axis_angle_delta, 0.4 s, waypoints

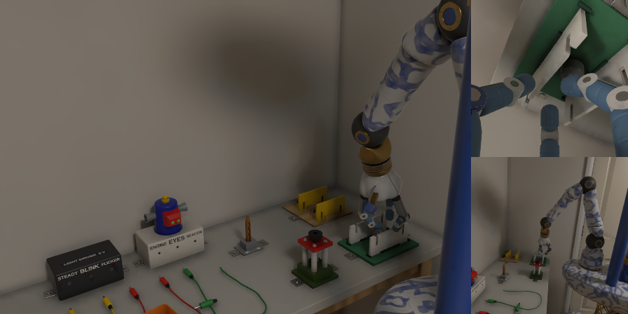R 403 40 74, 15 -27 -95, 90 43 2, 27, tips 0 -24 147, 17 11 146, -17 10 146. Camera -577 492 639, 93 -11 -36, -13 -99 -4

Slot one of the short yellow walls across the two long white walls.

position: 13.4 5.8 2.3; rotation: 0.84 0.54 -0.06 8.1; gripper: 2.7; thumb: 0.0 0.2 0.0; index: 0.1 0.1 0.1; middle: -0.1 0.0 0.0
